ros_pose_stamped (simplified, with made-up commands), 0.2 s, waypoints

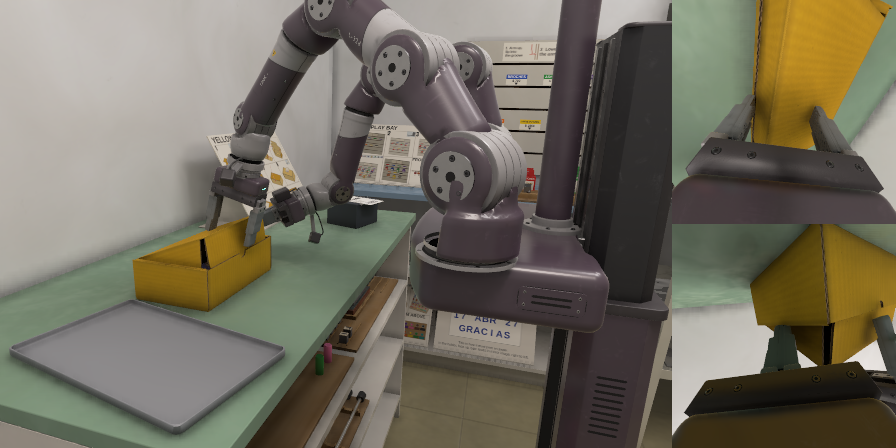R 543 -106 893, 75 57 -34, -61 79 -2, 0. L 518 6 909, 26 0 -97, 97 -1 26, 78. Base. Camera 33 815 1161, 30 -92 -24, -95 -32 2
right_pose: {position: {x: 0.5428, y: -0.1058, z: 0.8931}, orientation: {x: -0.269, y: 0.773, z: 0.178, w: 0.546}}
right_gripper: {position: 0.0000}
left_pose: {position: {x: 0.5179, y: 0.0055, z: 0.9095}, orientation: {x: 0.703, y: 0.699, z: 0.093, w: 0.094}}
left_gripper: {position: 0.0779}
base: {forward: 0.0000, left: 0.0000, turn_left: 0.000}

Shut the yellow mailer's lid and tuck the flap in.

right_pose: {position: {x: 0.5403, y: -0.1079, z: 0.9041}, orientation: {x: -0.267, y: 0.784, z: 0.175, w: 0.532}}
right_gripper: {position: 0.0001}
left_pose: {position: {x: 0.5107, y: 0.0066, z: 0.8966}, orientation: {x: 0.709, y: 0.704, z: 0.029, w: 0.028}}
left_gripper: {position: 0.0774}
base: {forward: -0.0002, left: 0.0000, turn_left: 0.000}
